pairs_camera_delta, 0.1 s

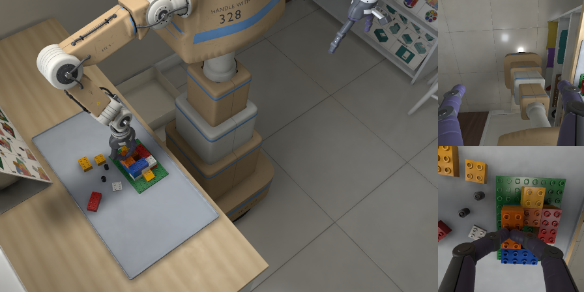R -320 34 1595, -6 54 84, 76 -52 39, 0, tips 0 -10 145, 0 5 143. L 374 -307 1321, -6 54 84, -78 50 -38, 126, tips 0 75 146, 0 -74 147. Base. Camera 1458, 6 -54 -84

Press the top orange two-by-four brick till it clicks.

R: position x=+1 y=+5 z=+10 rotation rx=+0.2 ry=+0.1 rz=-0.1 grip=+14 thumb thumb_x=+0 thumb_y=-7 thumb_z=+2 index index_x=+0 index_y=+13 index_z=+4 | L: position x=+0 y=+0 z=+0 | base forward=+0 left=+0 turn_left=+0.0
